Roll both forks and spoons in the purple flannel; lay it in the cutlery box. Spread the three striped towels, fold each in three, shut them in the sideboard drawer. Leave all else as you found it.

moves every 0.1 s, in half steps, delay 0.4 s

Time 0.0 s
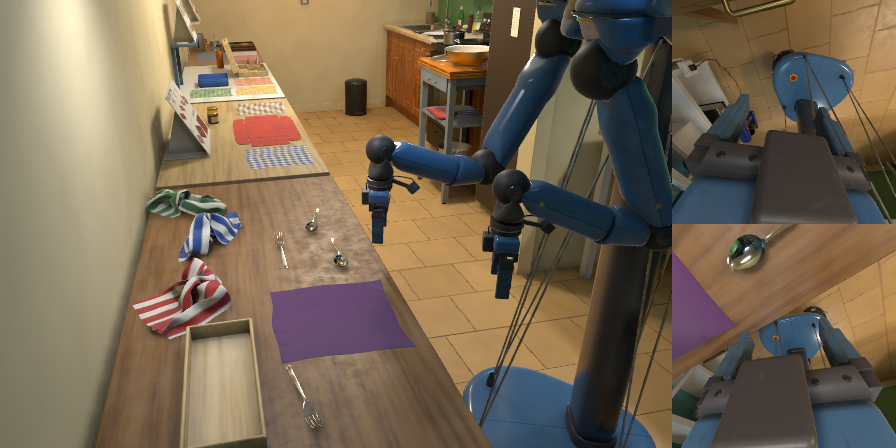C525 R527668587500600500517500599094e601630609 L589667518500600500517500599094e665631513

hold
B502501502
B507503507
B513506514
B519509520
B524511526
B529514531
B533516535
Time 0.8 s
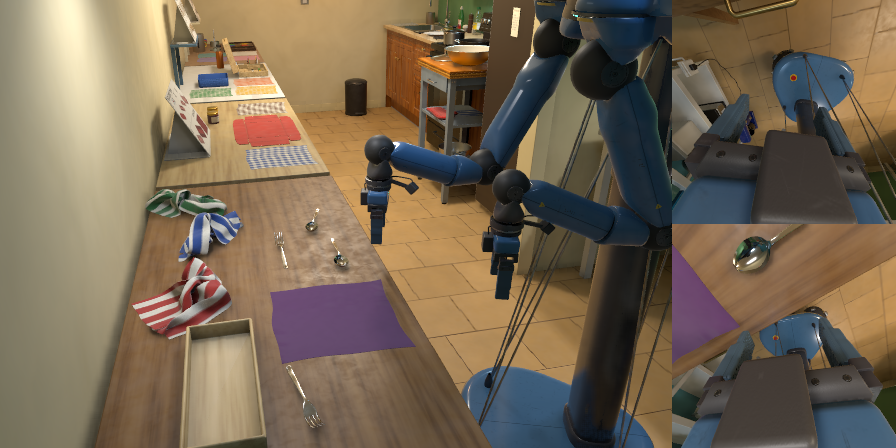C525 R525667584500600500515500599094e599630609 L588667517500600500515500599094e664631513

B536517538
B537518540
B537519541
B536518540
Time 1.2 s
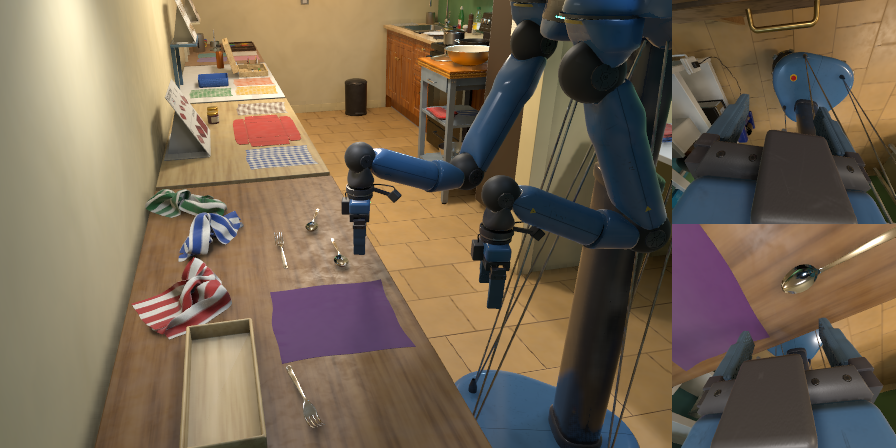C525 R509667567500600500505500600094e579630598 L578667506500600500505500600094e655631510

B535517539
B533516536
B529514531
B524511526
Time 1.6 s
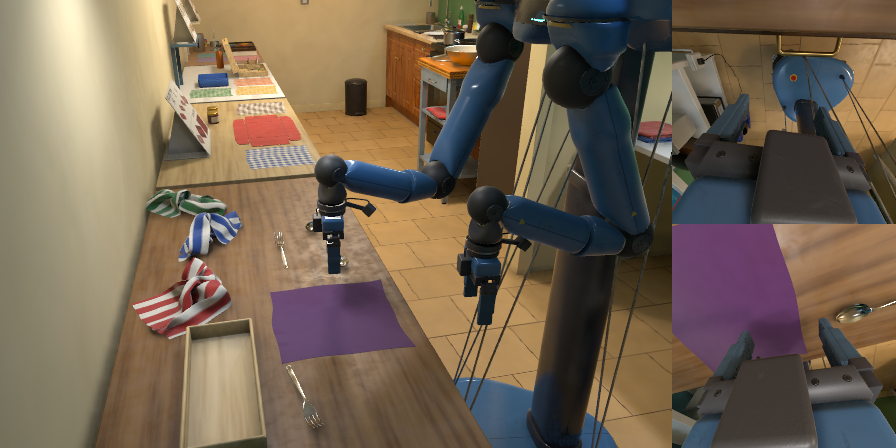C525 R494668546500600500494500600094e563630587 L569667493500600500494500600094e647631506

B519509521
L503498502 B514506515
B507503508
hold
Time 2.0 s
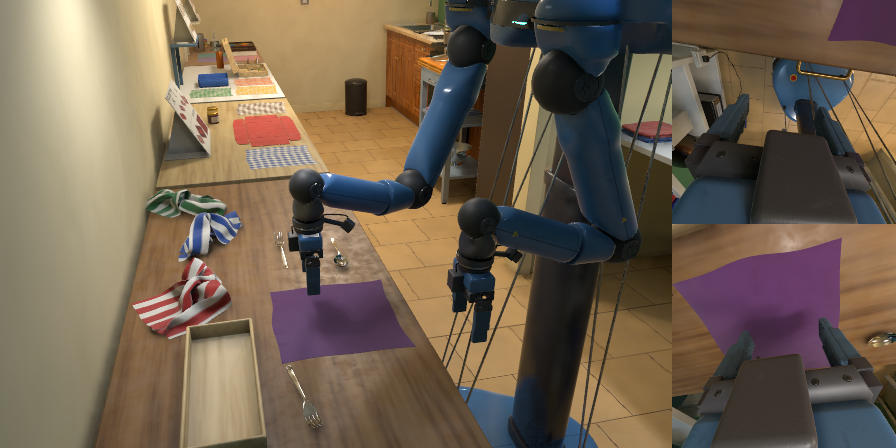C525 R482668524500600500484500599094e546629572 L563668480500600500484500599094e638631501

hold
hold
hold
hold
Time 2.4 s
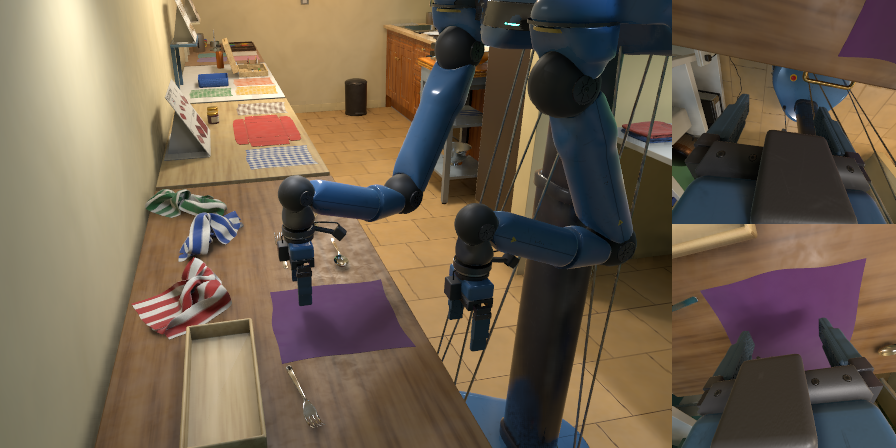C525 R478668516500600500480500598094e539629565 L561668475500600500480500598094e634631499

R498500499
R500490500e500490500 L500490500e500490500
R502472501e500472500 L502472501e500474500
R502458501e500460500 L502458501e500462500
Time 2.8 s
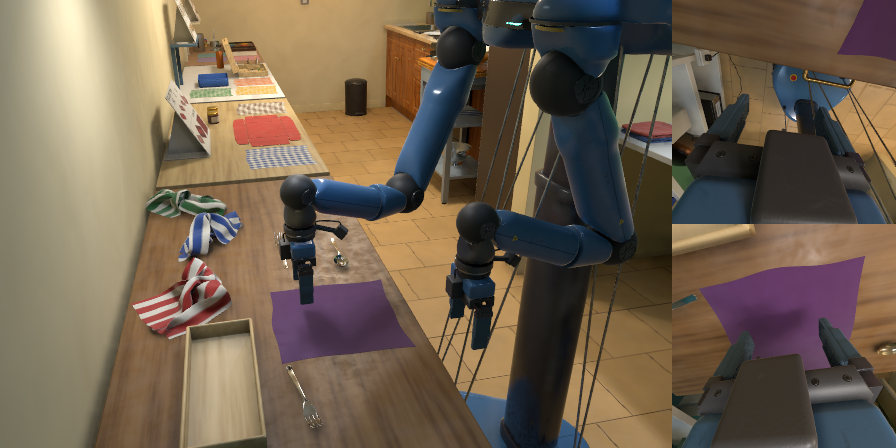C525 R479668517500600500480500598094e539630565 L561667476500600500480500598094e635631499

R500454500e498458499 L500454500e498460499
R500458500e500460500 L500458500e500460500
R500468500e502462501 L500468500e502460501
R500484500e502478501 L500484500e502476501
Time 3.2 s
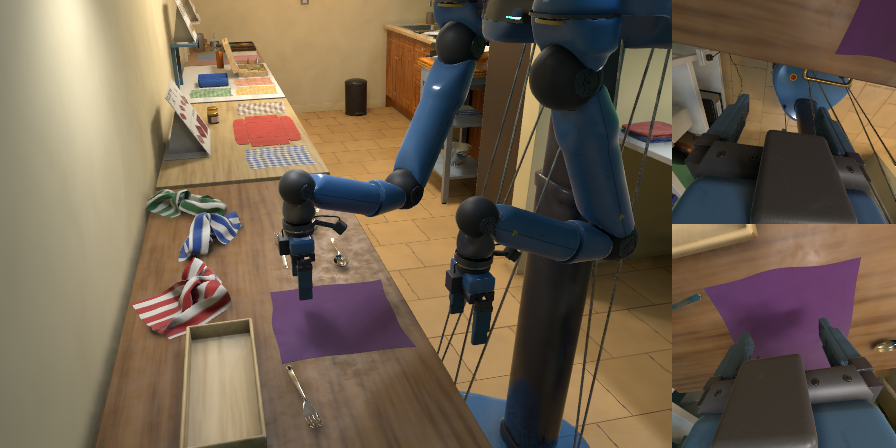C525 R479662517500600500480500598094e539624565 L561662476500600500480500598094e634626498

hold
hold
hold
hold
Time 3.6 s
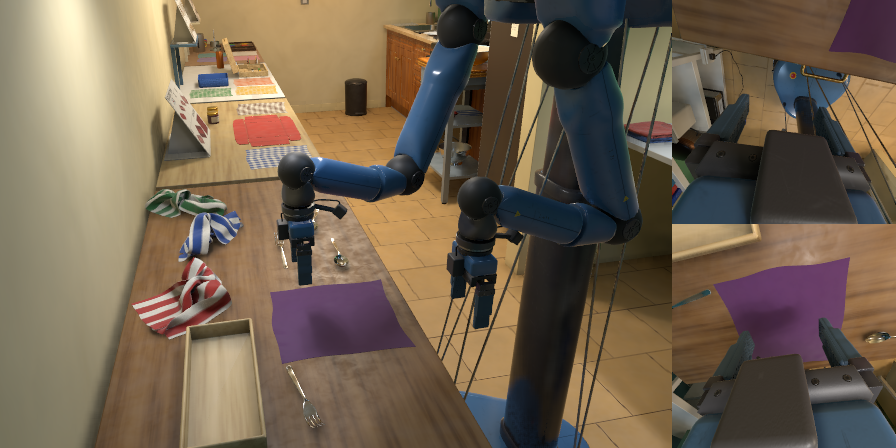C525 R479655517500600500480500598094e539617565 L561655476500600500480500598094e635618499

R502500507500496500460 L492500497500504500460
R505504516500492500460 L484504495500508500460
R507508530500484500460 L470508493500516500460
R509512544500476500500 L456510489500522500460
R514514555500470500500 L445514486500528500467
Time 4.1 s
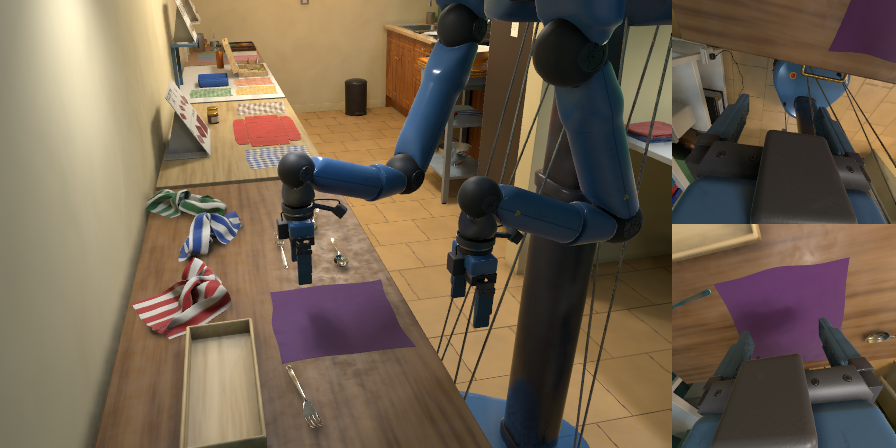C525 R479655517500600500480500598094e539617565 L561655476500600500480500598094e634618499

R516516562500466500460 L436516485500532500500
R516518565500466500473 L435516484500532500500
R516518565503466500500 L436516482500532500500
R516516565503466500500 L436516482499534502500
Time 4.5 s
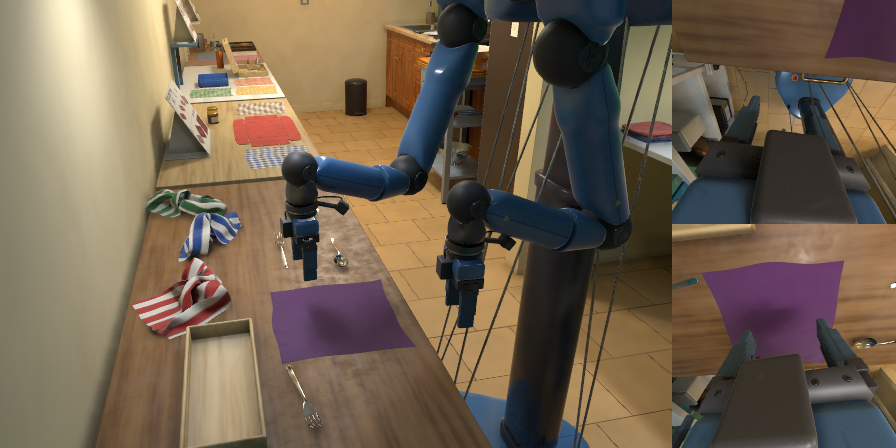C525 R481657523500600500468500595081e542620569 L555657474500600500491500600058e627622496

R516516565500466500500 L435516484499534502500
R516518565500466500500 L435516484500532500500
R516518565500466500500 L436514482500532500500
R515516564500464500500 L436514482499532502500
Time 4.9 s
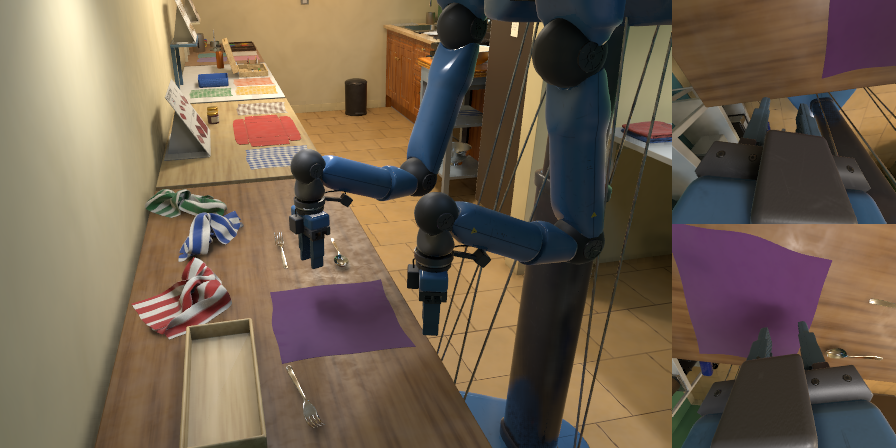C525 R485661539500600500441500581040e552625579 L538661470501600500520500598040e610627490

R516516562502464501500 L435516484499532502500
R518516563503466500500 L436516485500534500500
R516516565503466500500 L436516482500534500500
R515516564500466500500 L436516482500532503500
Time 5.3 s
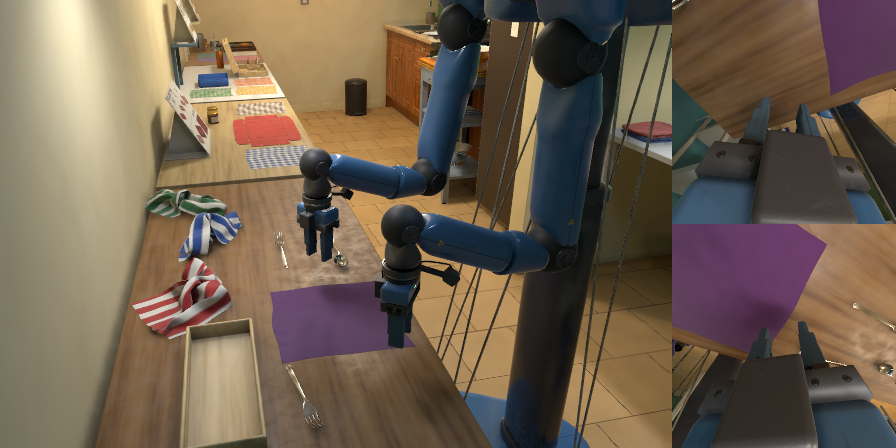C525 R488665554500600499422501563040e560627586 L524665466501600500544500590040e596628486

R516518565500466500500 L435516484500532503500
R516518565502464501500 L436516485500532500500
R515516564502464501500 L435516484500532500500
R516516565500466500500 L436516482499532502500
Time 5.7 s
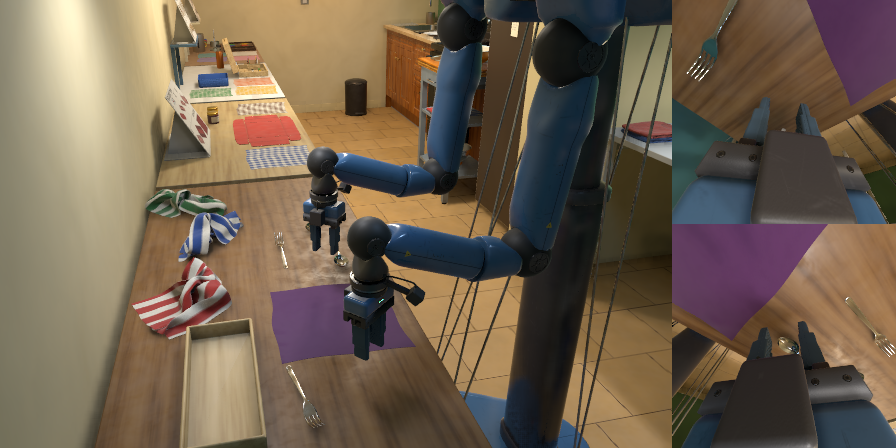C525 R492669568500600500408500539040e568628590 L509669462501600500566500575040e582627483

R518516563500466500500 L438514483499532502500
R515514556502468501500 L444512485499530502500
R512512547503474500500 L452510487499526502500
R508508533503482500500 L467508490500518500500
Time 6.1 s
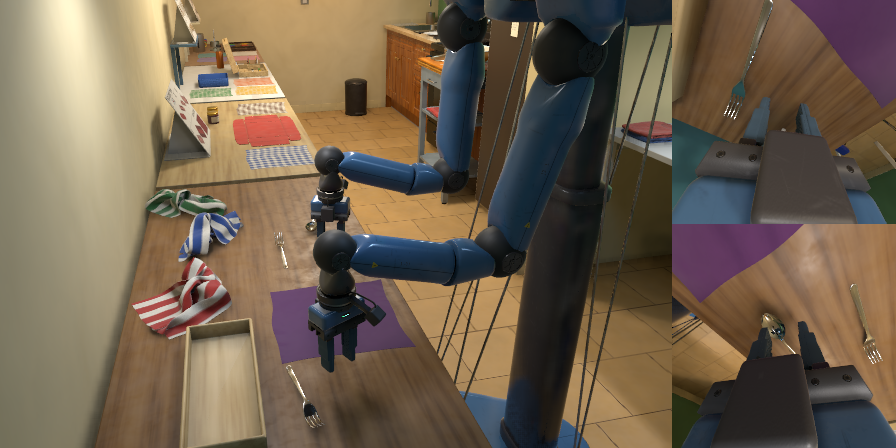C525 R495672581500600500401500516040e573628592 L496672459501600500581499559040e572625480

R504506521502490501500 L479504494500510500500
R503502510500496500500 L490502497
R503500502500498500500
hold
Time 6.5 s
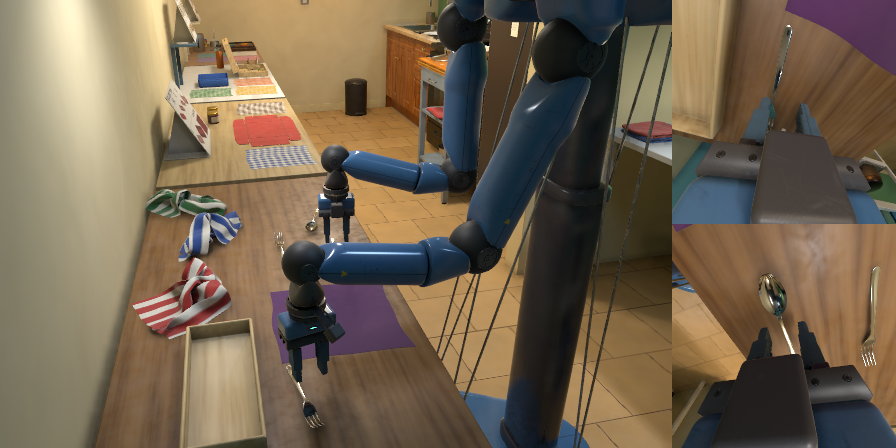C525 R499675593500600499400500492040e578628592 L483675456500600500592500539040e561621477

hold
hold
hold
R500506500 L500506500
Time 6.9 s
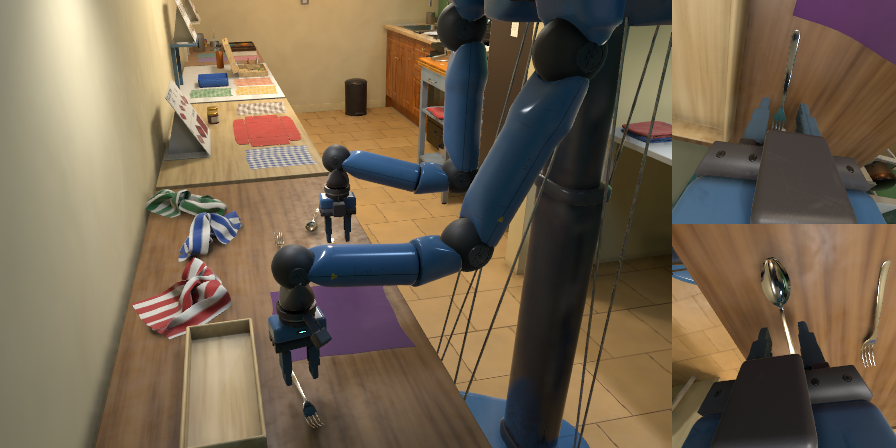C525 R499676596500600500401500487040e579628592 L480676455500600500594500534040e558619476

R500514500 L500514500
R500522500 L500522500
R500528500 L500528500
R500530500 L500532500
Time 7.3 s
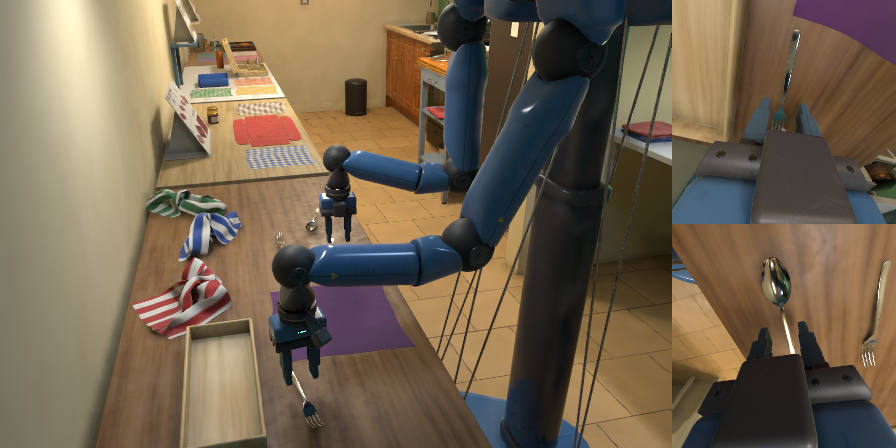C525 R499677596500600500401500487040e579628592 L481677455500600500594500535040e558619476

R500530500 L500530500
R500524500 L500524500
R500516500 L500518500
R500508500
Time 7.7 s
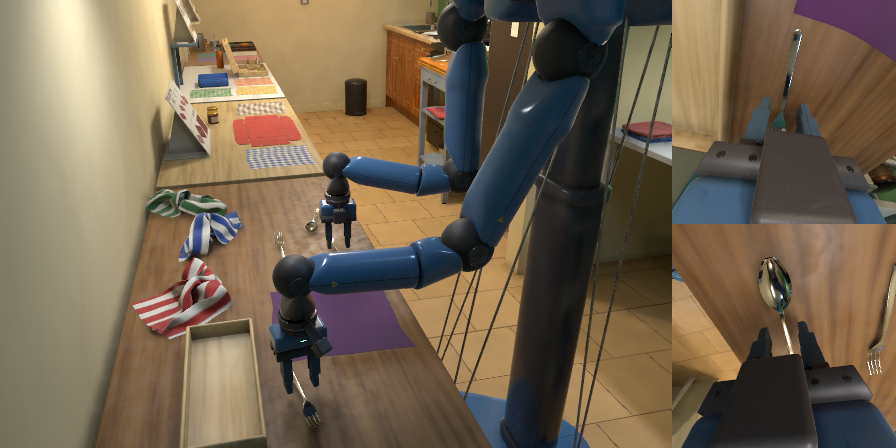C525 R499683596500600500401500487040e579628592 L481683455500600500594500535040e557619476

hold
hold
hold
R500500500500500500496 L502500501500500500496
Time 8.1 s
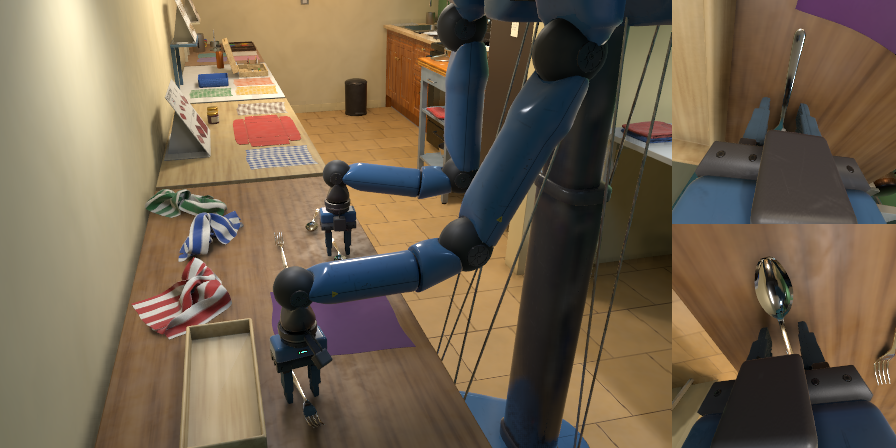C525 R499687596500600500401500487040e579628592 L480687455500600500594500535040e557619476

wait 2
L500500500500500500496
hold
R500500500500500500496 L500498500500500500496
hold
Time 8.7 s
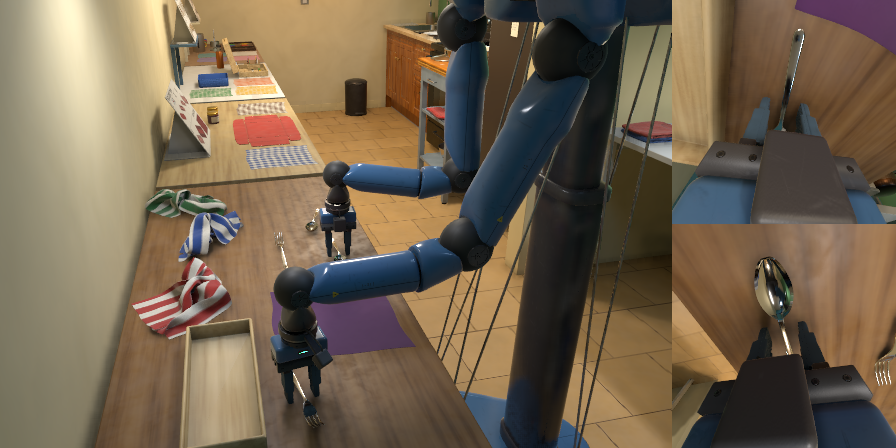C525 R499687596500600500401500487040e579628592 L481687455500600500594500535036e557619476

R500498500500500500496 L501500498500500500496
hold
R500500500500500500496 L500500500500500500496
hold
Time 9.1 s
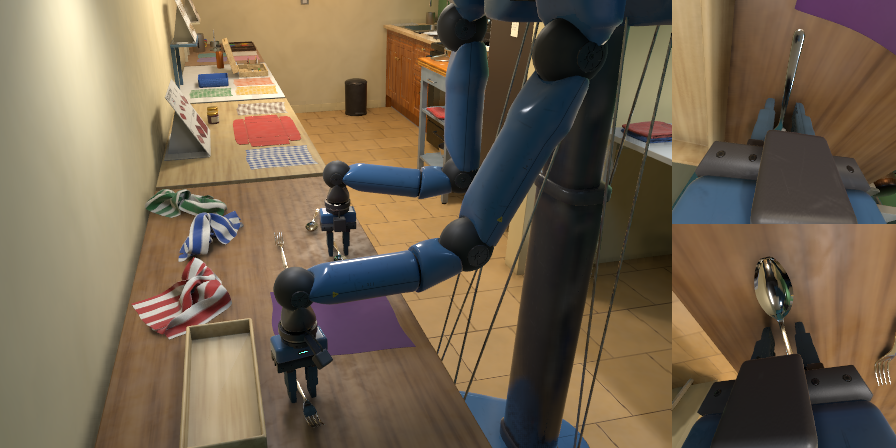C525 R499687596500600500401500487032e579628592 L481687455500600500594500535028e557619476

R502500501500500500496 L500498500500500500496
hold
R500500500500500500496 L500500500500500500496
hold
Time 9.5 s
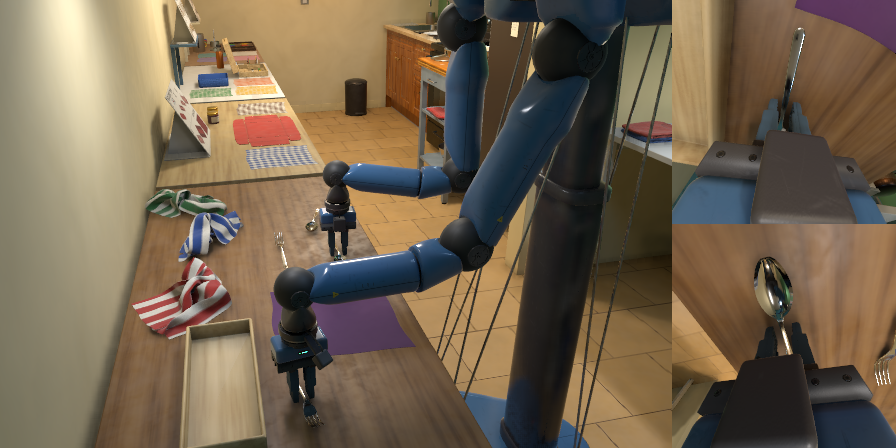C525 R499687596500600500401500487024e579628592 L481687455500600500594500535020e557619476

R500498500500500500496 L500500500500500500497
hold
R501500498500500500497 L500498500500500500497
hold
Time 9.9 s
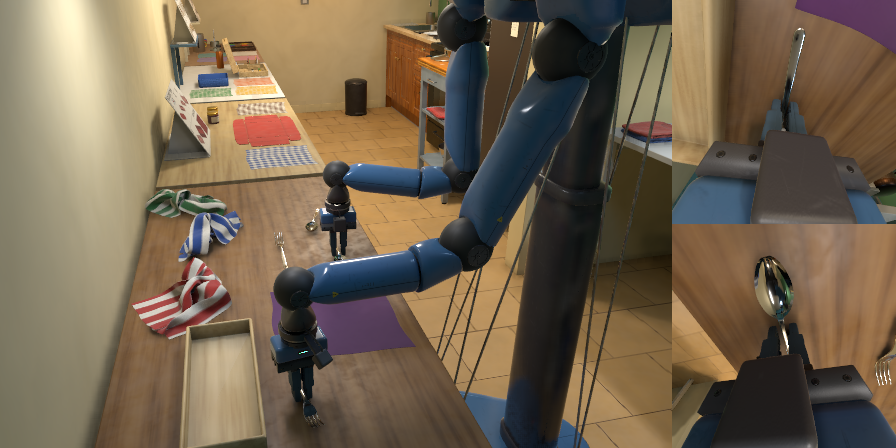C525 R499687596500600500401500487016e579628592 L481687455500600500594500535012e557619476

R500500500500500500497
hold
hold
hold
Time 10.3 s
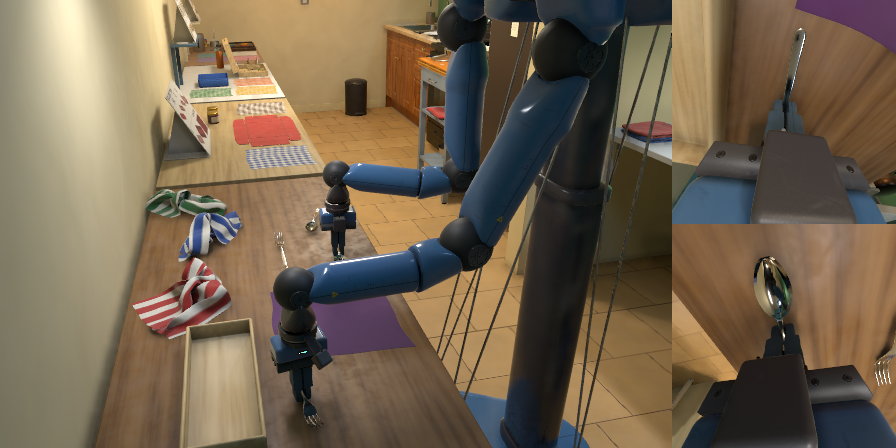C525 R499687596500600500401500487008e579628592 L481687455500600500594500535007e557619476

hold
R500496500 L502494501500498500500
R500490500 L502486501500496500500
R501480498 L503474500500492500500
R501474496 L504466501500488500500
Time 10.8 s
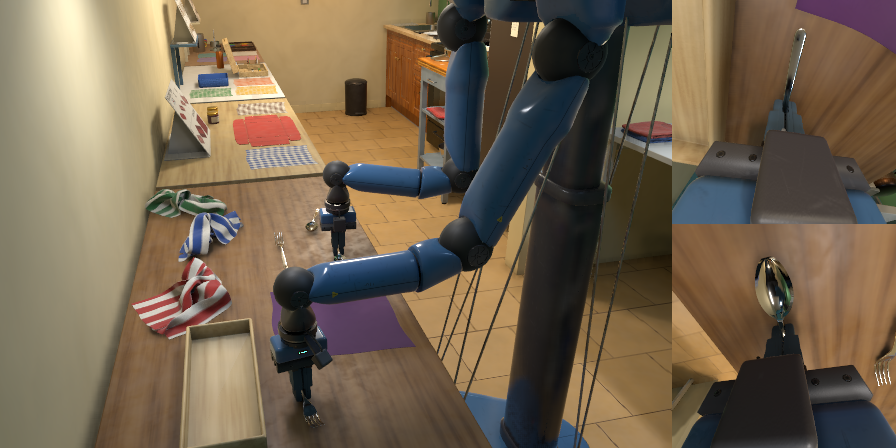C525 R499687596500600500401500487006e579628592 L481687455500600500594500535007e557619476

R500470493 L504468501500482500500
R499470492 L506474502500474500500
R498478486 L510482503500468500500
R496486479 L513486502500466500500
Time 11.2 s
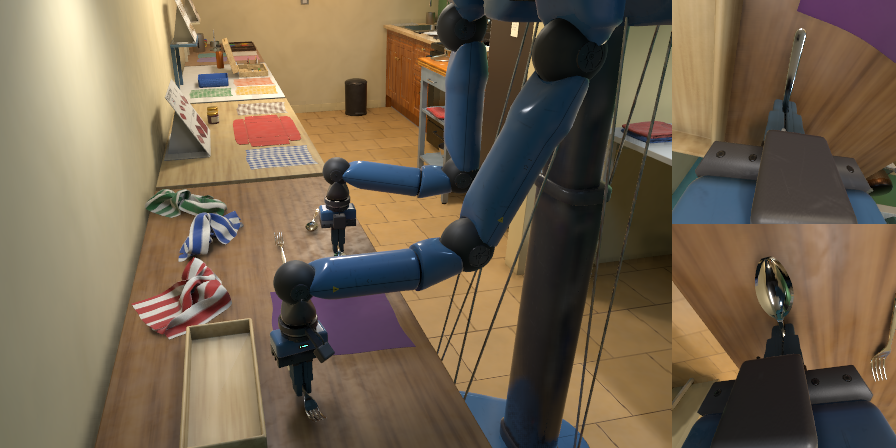C525 R499684596500600500401500487006e579628592 L481683455500600500592500539007e558620476

R494488468500498500500 L516488502500466500500
R492488457 L518488503500466500500
R489490444 L519490504500464500500
R486492435498498499500 L522492504500464500500
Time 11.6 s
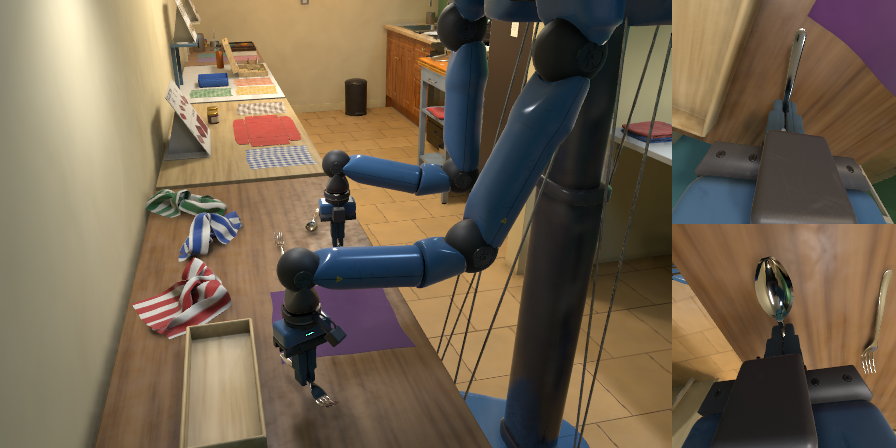C525 R499678593500600500401500487006e579628592 L483678456500600500582500558007e560620477

R485492426 L522492504500466500500
R486494422 L524494505500466500500
R485496424500498500500 L522494504501464498500
R485496424 L522496504501464498500
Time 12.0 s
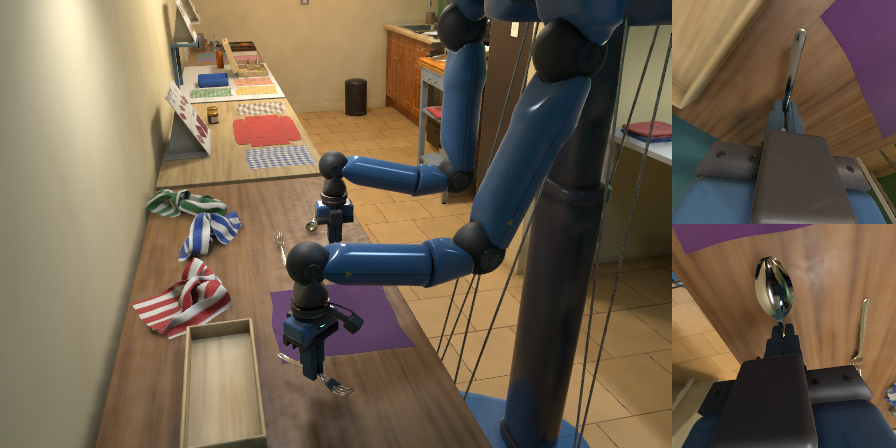C525 R496676580500600500401500486006e574628592 L487675457500600500560500580007e565622478

R487496428497498500500 L519496504500466500500
R489498432497498500500 L519498504500466500500
R489500429 L519498504500464500500
R489502424500498500500 L516498505500464500500
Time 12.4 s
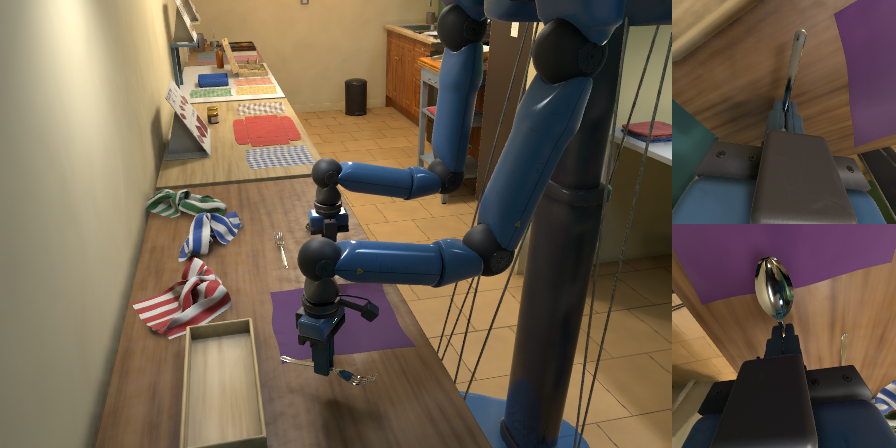C525 R493675563500600501401500485006e567628590 L492674458500600500536500593007e569624479

R489504422 L512500504500466500500
R489504422 L512500504501466498500
R488506423497498500500 L514498505500464500500
R488508426 L514500505500464500500
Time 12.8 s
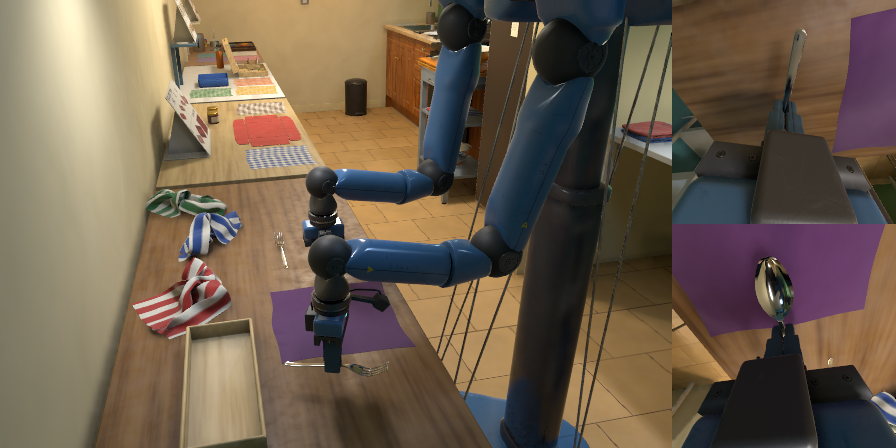C525 R490675549500600500401500484006e562627586 L496674458500600500513500599007e572625480

R491508436500498500500 L512500507500466500500
R494508445500498500500 L512498507500466500500
R496508459 L512498507500466500500
R497508470497498500500 L510500507500464500500
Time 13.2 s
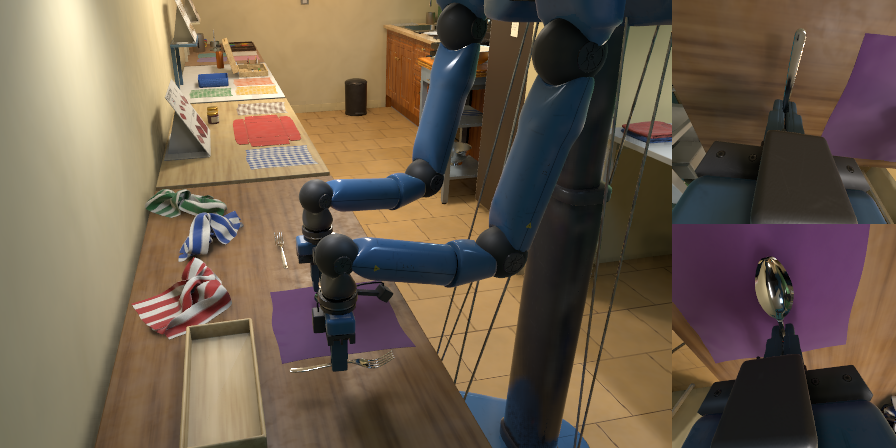C525 R487677530500600500402500482006e552624576 L499674459500600500482500598007e575626481

R499512482 L510500507500464500500
R499514492 L511500508500466500500
R499516494 L510500510500466500500
R499516494 L508498509500466500500
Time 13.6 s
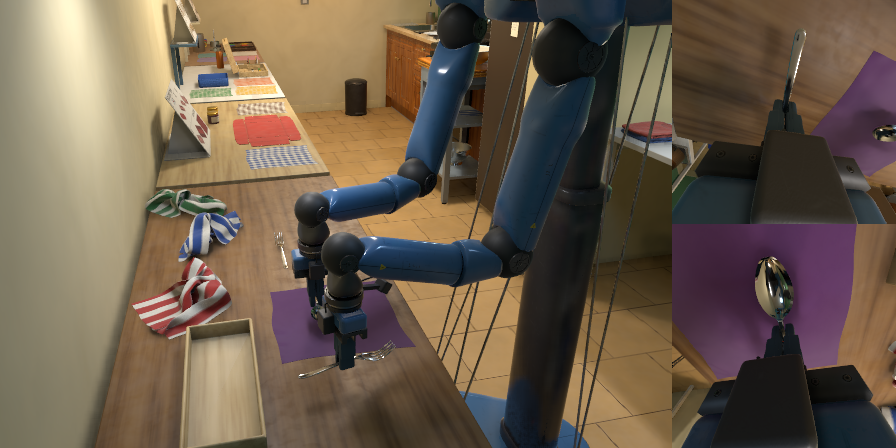C525 R486679520500600500402500481006e548622571 L501674461500600500459500591007e578626481

R501516496 L508498506500468500500
R501516498 L506500505500472500500
R500510500 L504500505500482500500
R500504500 L502498504500490500500
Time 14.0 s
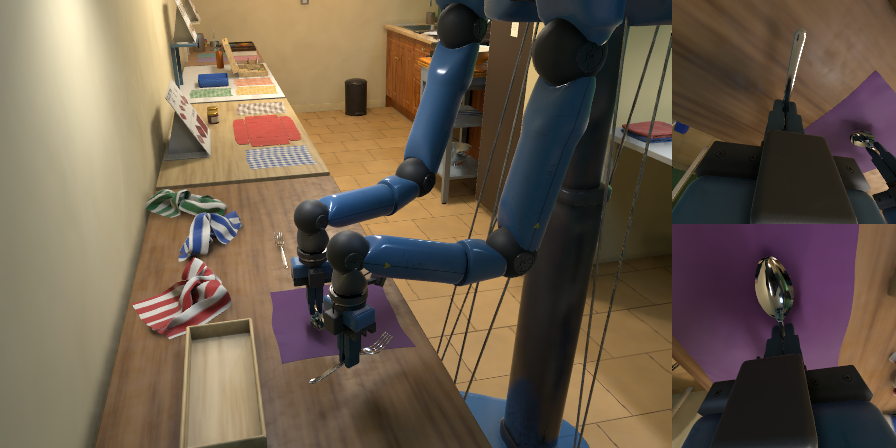C525 R485683518500600500402500481006e547621570 L503674463500600500436500577007e580627482

R500502500
L502500501
hold
hold
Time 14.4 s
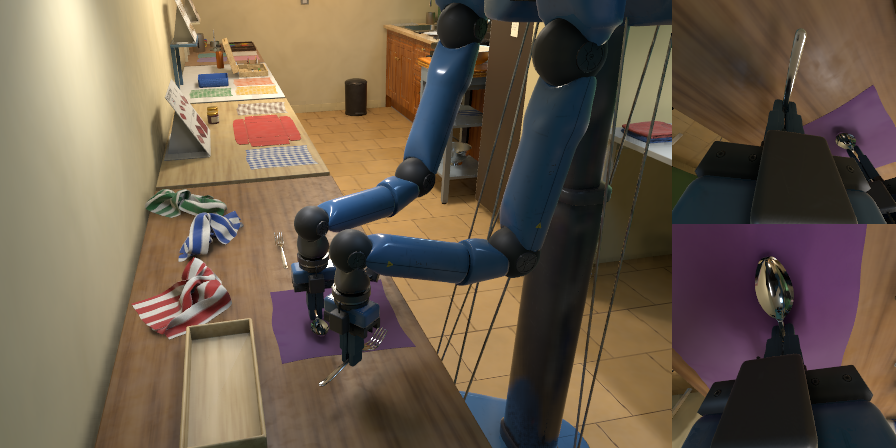C525 R485686518500600500402500481006e546621569 L505674464500600500423500564007e581627483

R500498500500500500534
hold
hold
R500500500
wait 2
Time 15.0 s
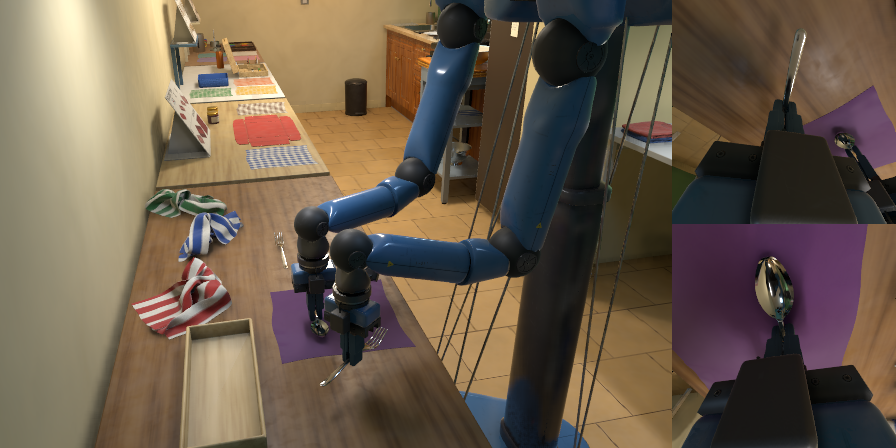C525 R485686518500600500402500481006e546621569 L505674464500600500422500563007e582627483

hold
L500498500500498500500
hold
hold
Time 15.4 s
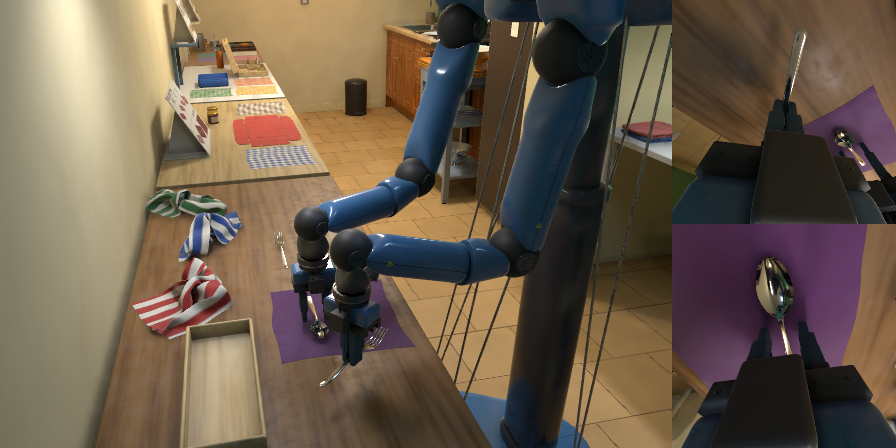C525 R485686518500600500402500481040e546621569 L505674464500600500422500563007e582627483

hold
R500494500 L500500500500498500500
R500486500 L500500500500494500500
R500476503 L499500504500488500500
R501468506 L500498507500484500500
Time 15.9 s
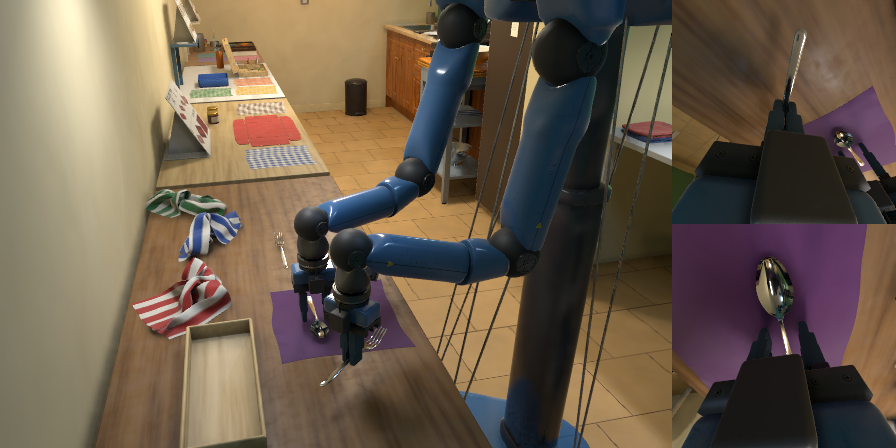C525 R485686518500600500402500481040e546621569 L505674464500600500422500562007e581627483

R498466509 L499498512500480500500
R498470516 L498500516500476500500
R498478523500502500500 L497500520502476501500
R496486532500504500500 L495498524502476501500
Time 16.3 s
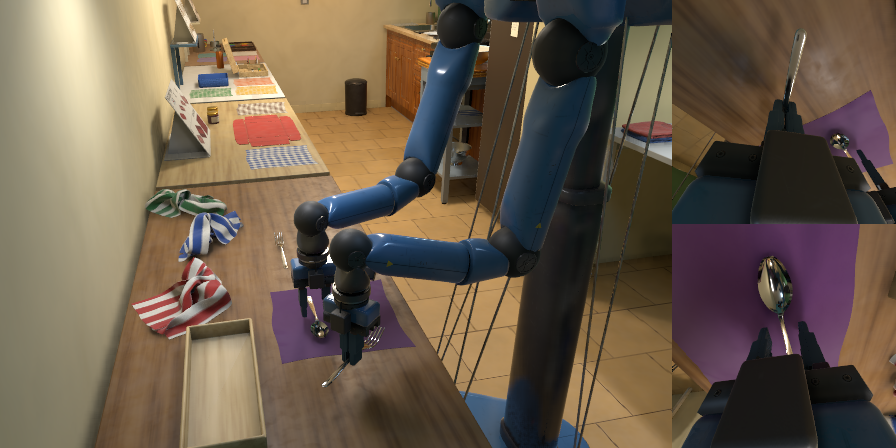C525 R485681518500600500402500481040e547621570 L504674465500600500417500556007e581627483

R495490546500504500500 L494498528500474500500
R494492561501504498500 L493500530500474500500
R493492572501504498500 L494500535500476500500
R492492584502504501500 L492500544500478500500
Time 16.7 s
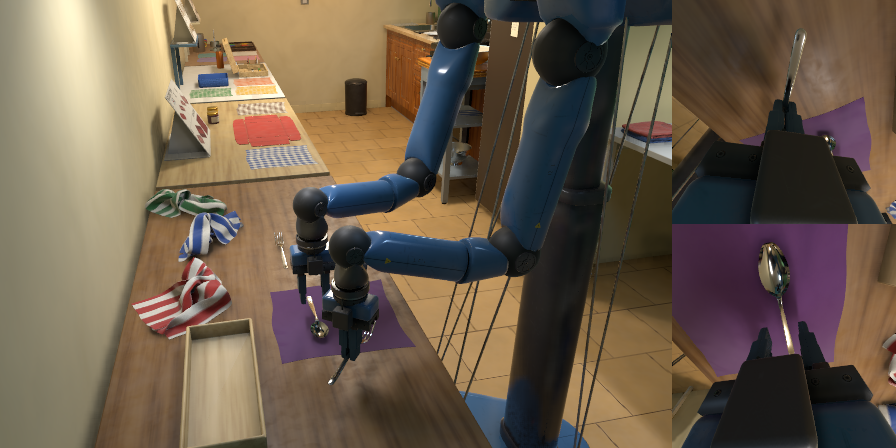C525 R485676522500600499402500482040e547622571 L504674468500600500409500542007e582627484

R493494592502504501500 L488502556500478500500
R492496597500504500500 L485504566503476500500
R491496601500504500500 L484506571503476500500
R492496604502504501500 L482508574500476500500
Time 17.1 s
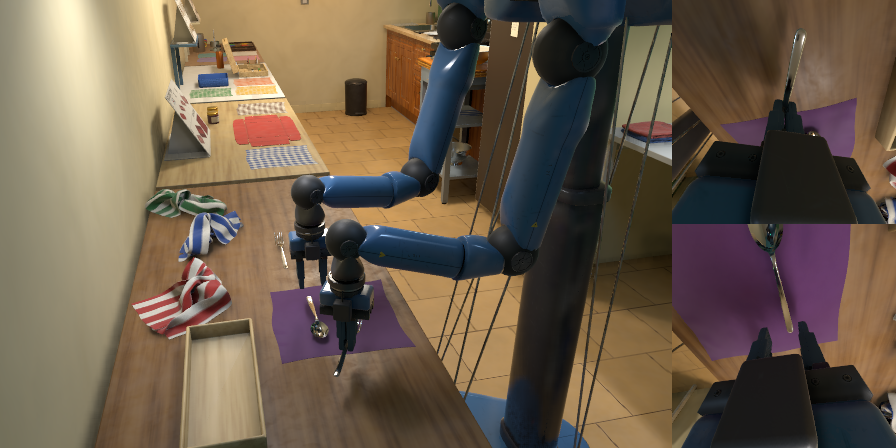C525 R483674536500600499401500485040e550624577 L502674476500600500403500523007e581627484

R493496605503504500500 L482508574500476500500
R495498604501506498500 L484508571502478501500
R493498600 L486508565502478501500
R493498595502504501500 L488508556500478500500
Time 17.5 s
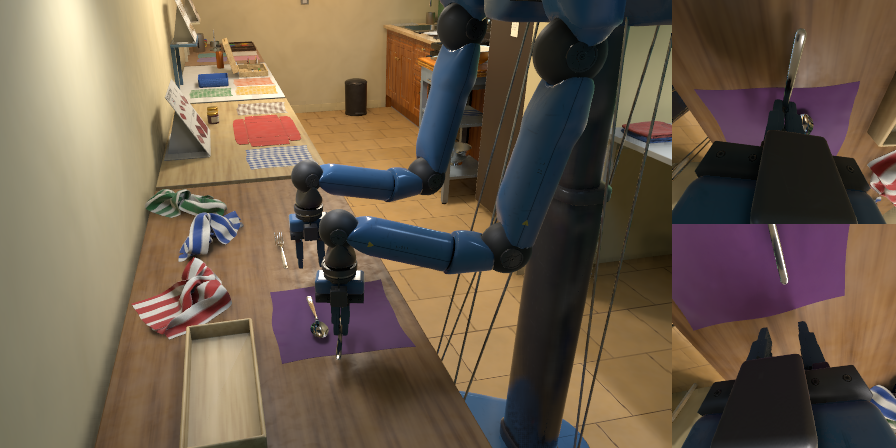C525 R482673562500600499401499488040e557626587 L499675493500600500400500502007e578626487

R495498589502506501500 L490510543500484500500
R496500585503506500500 L492510534502492501500
R497502583503504500500 L493512530502496501500
R497502583502504501500 L494514528
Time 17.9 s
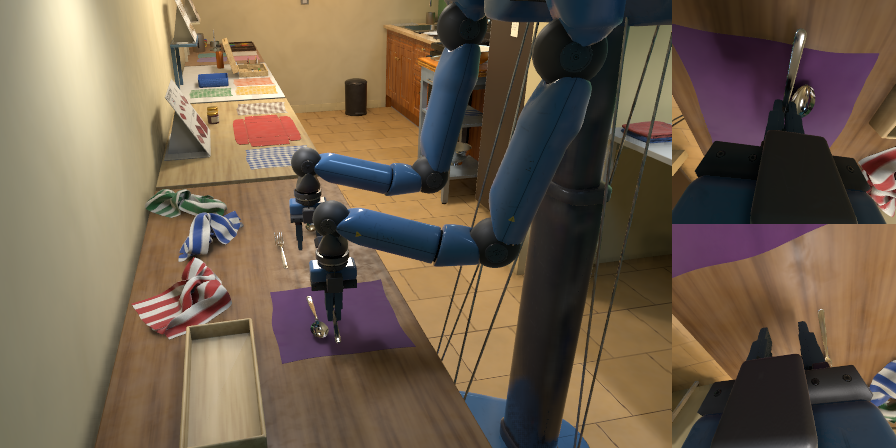C525 R480672584500600499400500492040e559627591 L495678507500600500401500485007e573625491

R497502583502506501500 L495514526
R497502583500506500500 L496514522
R499502584501506498500 L497514518
R500502583503506500500 L496512515
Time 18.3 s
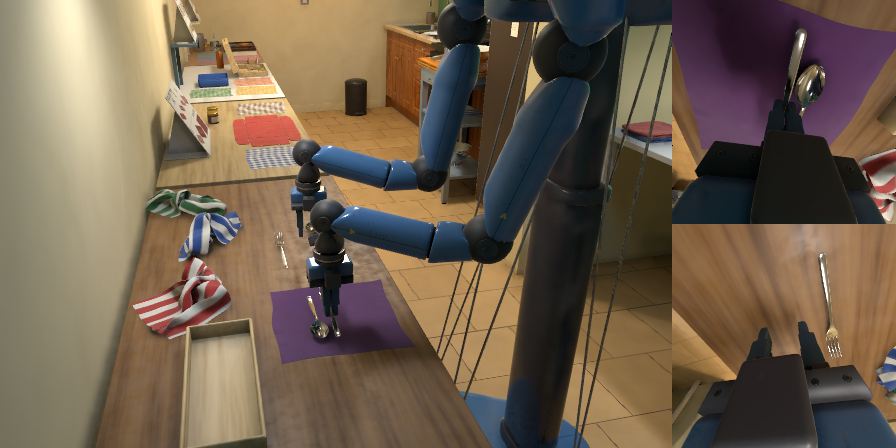C525 R480673601500600499400500495040e559627593 L494680513500600500402500481007e571625492

R501506581502506501500 L497510508
R500506583 L497508500
R502506584500504500500 L496506499
R503506582501506498500 L496504499
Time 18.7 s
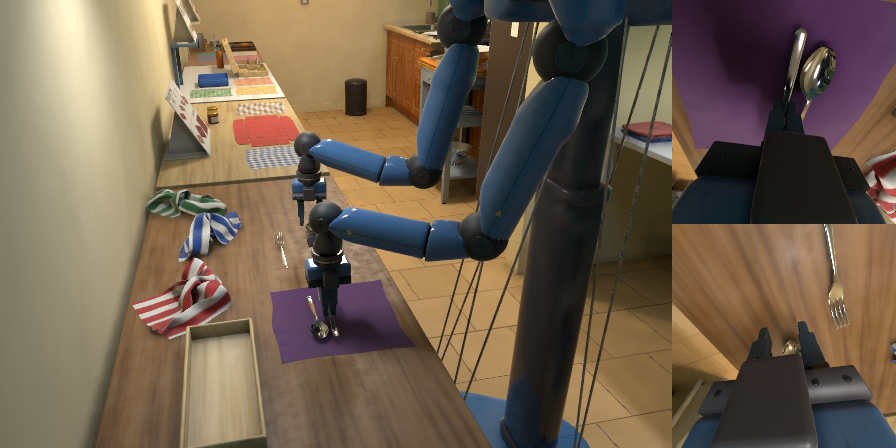C525 R480673619500600499400500500040e556626597 L493683518500600500402500481007e570624494

R502506574503506500500 L496502499
R503504562502504501500 L494502498
R505504544
R501502526 L498500499
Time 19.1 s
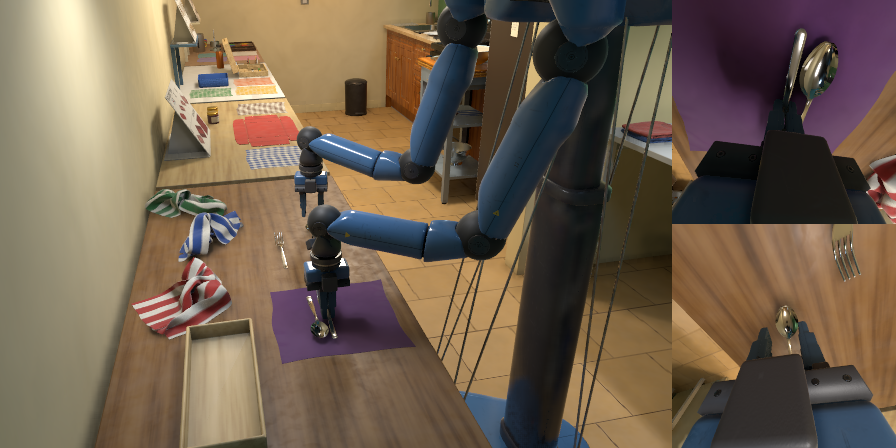C525 R481675640500600499400500504040e551625604 L492685519500600500402500481007e568624495

R502500511
R500498503501502498500
hold
R500500500
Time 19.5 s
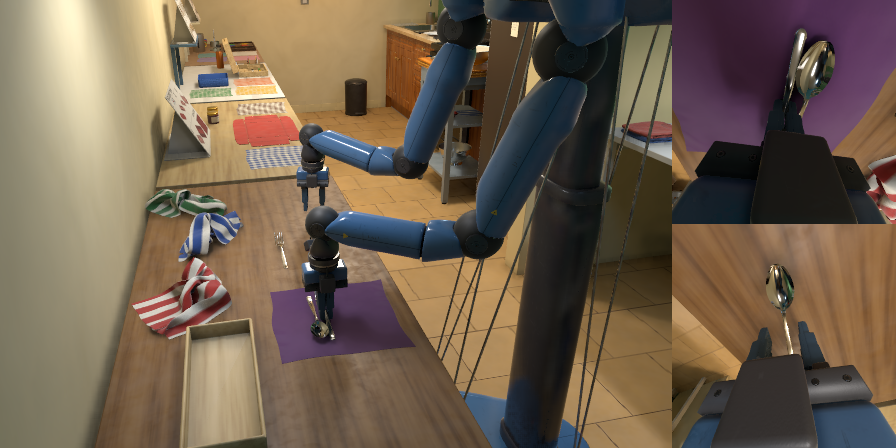C525 R481676650500600499400500506040e549623607 L491686519500600500402500481007e568623495

L500500500500500500511
R500504500
R500508500
R500514500
